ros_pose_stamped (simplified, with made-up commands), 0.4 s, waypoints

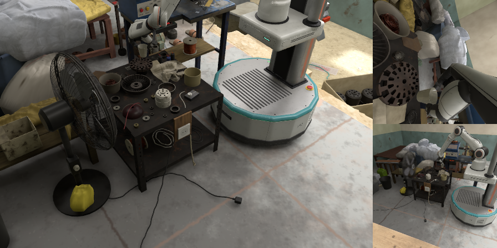R 621 -374 526, -34 -37 -87, 72 -69 1, 27, tips 21 33 177, 21 100 178, 9 62 95, -14 59 84, -31 58 76. Camera 1324 1106 1447, -41 -61 -68, -84 55 1
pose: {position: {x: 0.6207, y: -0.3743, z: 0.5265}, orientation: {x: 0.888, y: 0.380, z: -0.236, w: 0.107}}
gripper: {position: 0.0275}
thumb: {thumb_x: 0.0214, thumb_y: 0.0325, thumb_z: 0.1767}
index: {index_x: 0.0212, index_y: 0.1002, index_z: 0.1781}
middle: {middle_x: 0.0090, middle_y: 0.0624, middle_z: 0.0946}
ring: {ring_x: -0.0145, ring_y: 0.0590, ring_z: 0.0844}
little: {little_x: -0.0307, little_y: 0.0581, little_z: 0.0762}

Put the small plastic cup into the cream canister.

pose: {position: {x: 0.6066, y: -0.3411, z: 0.5665}, orientation: {x: 0.888, y: 0.379, z: -0.238, w: 0.105}}
gripper: {position: 0.0120}
thumb: {thumb_x: 0.0220, thumb_y: 0.0386, thumb_z: 0.1758}
index: {index_x: 0.0225, index_y: 0.0944, index_z: 0.1772}
middle: {middle_x: 0.0089, middle_y: 0.0616, middle_z: 0.0951}
ring: {ring_x: -0.0148, ring_y: 0.0594, ring_z: 0.0843}
little: {little_x: -0.0300, little_y: 0.0580, little_z: 0.0759}
